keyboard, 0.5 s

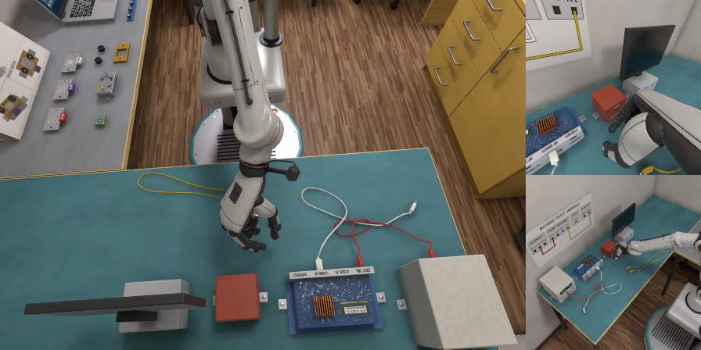R -24 738 177, 39 87 -31, -78 13 -61, 9, tips 22 42 176, 23 83 177, 9 62 104, -14 57 93, -30 55 84. Base. Camera 841, -4 90 44, 100 4 0

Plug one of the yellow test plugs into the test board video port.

> a45 f1 w59 k6 q20 x3 thumb 0 2 0 index -1 5 1
